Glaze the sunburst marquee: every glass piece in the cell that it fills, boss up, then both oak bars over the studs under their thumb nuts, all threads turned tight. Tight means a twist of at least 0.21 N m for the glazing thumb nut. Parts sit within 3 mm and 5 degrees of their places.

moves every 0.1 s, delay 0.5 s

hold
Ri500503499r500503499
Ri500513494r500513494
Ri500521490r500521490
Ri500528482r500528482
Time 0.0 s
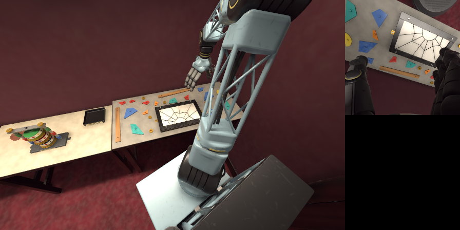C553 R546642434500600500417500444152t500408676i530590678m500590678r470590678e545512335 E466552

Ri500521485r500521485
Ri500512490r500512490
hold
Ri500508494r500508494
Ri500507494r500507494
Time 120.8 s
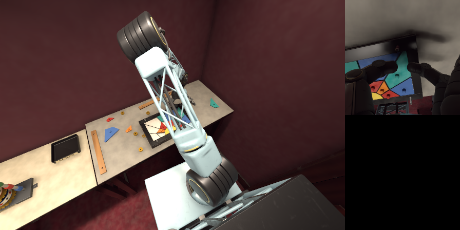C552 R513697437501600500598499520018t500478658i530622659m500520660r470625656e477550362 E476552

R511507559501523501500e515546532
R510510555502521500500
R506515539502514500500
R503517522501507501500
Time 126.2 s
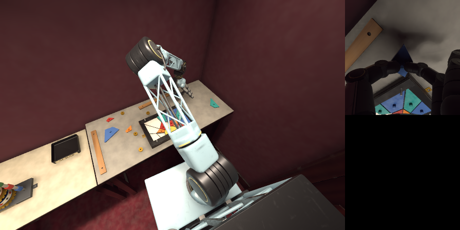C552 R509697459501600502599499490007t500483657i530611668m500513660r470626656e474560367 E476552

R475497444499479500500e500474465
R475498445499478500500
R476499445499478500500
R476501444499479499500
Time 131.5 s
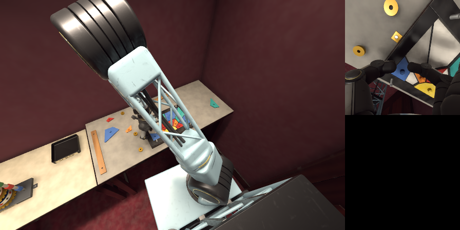C552 R454698371500600502538498592020t500477658i530624657m500520660r470625657e465528314 E476552

R465516511500497501500
R480517506
R493511503
hold
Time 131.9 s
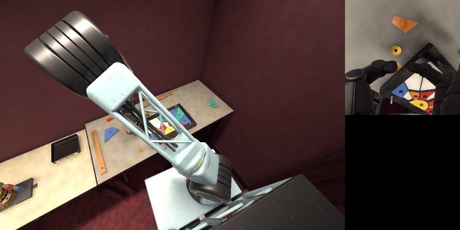C552 R430698379501600501531498595019t500478658i530624657m500520660r470625657e453538313 E476552

R500500500
hold
R501501500
R501506500
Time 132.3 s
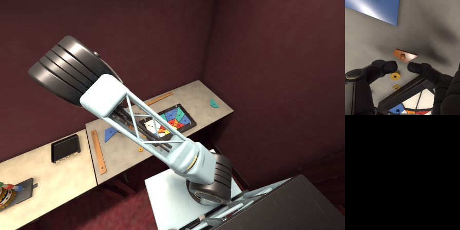C552 R417705383501600501528499596019t500478658i530624657m500520660r470625657e447546316 E476552

R501512500
R500514501
R500512501
R501508500
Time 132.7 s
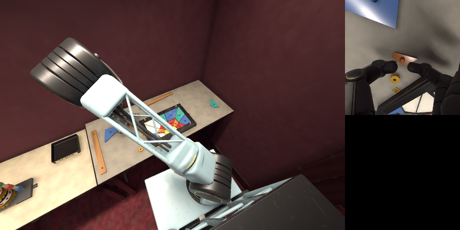C552 R417705383500600501528499596019t500478658i530624657m500520660r470625657e447545317 E476552

R500505500
hold
hold
hold
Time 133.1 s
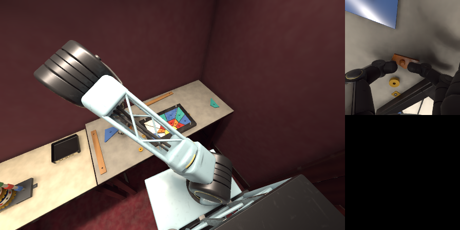C552 R417710383500600501528499596019t500478658i530624657m500520660r470625657e445549319 E476552

Rt500501500m500498500
Rt500504500m500495500
hold
Rt500504500m500495500
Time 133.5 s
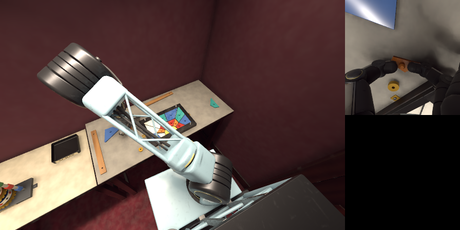C552 R417712383500600501528499596019t500478658i530624657m500520660r470625657e445549320 E476552

Rt500504500m500495500
Rt500499500m500498500
Rt500503498i500497502m500492496r500497503
Rt500508494i500493506m500484490r500493506
Rt500513492i500493506m500478486r500493506
Ri500492506m500480487r500492506
Rt500514493i500492506m500479487r500492506
Ri500492506r500492506
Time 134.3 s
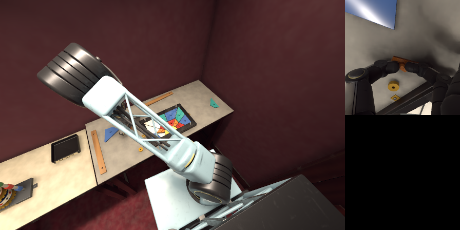C552 R417712383500600501528499596010t500481658i530624657m500515661r470625657e445549320 E476552

Ri500492505r500492505
Ri500508494r500509493
Ri500512491r500512491
Rr500513490
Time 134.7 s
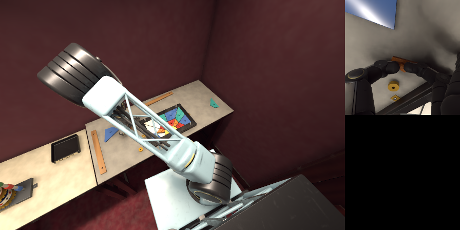C552 R417712383500600501528499596007t500482657i530616664m500512659r470617664e445549320 E476552

Ri500509492r500508493
hold
Ri500504496r500505496
Rr500505496
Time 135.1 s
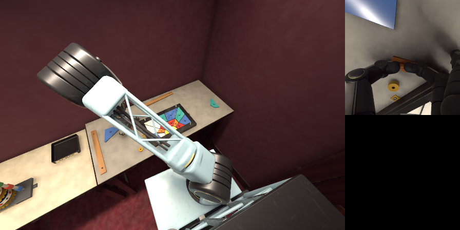C552 R417712383500600501528499596007t500483657i530613666m500513660r470614665e445549320 E476552

hold
hold
hold
R507490500500497500500
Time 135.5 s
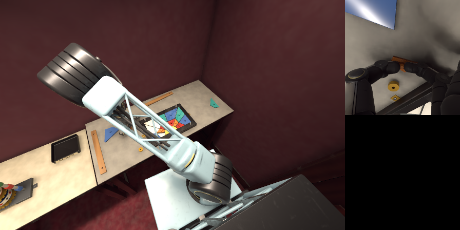C552 R417712383500600501528499596007t500483657i530625657m500513660r470623658e445549320 E476552

R515479501500493500500
R532472504500485500500
R547472506500477500500e538467510
R556476507500472500500e544468515
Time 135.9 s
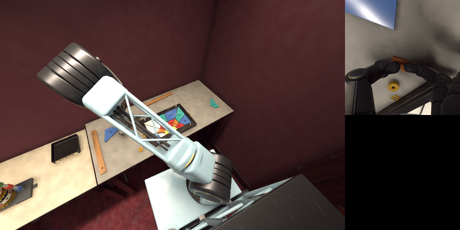C552 R417712383500600501528499596007t500483657i530626656m500513660r470627655e445549320 E476552

R559481506500470500500e547472518
R559486506499471499500
R557489507499472499500
R553494507500473499500
